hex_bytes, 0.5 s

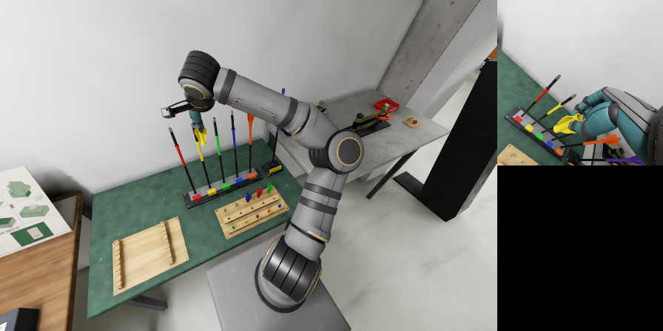R -141 342 437, 0 100 0, -39 0 92, 5, tips 13 31 104, 21 49 106, 5 48 106. Base. Camera 824, 0 76 65, 100 0 0

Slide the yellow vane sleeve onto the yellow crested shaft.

87CC0C77880B802816FFF800800800800800800800800800800800800
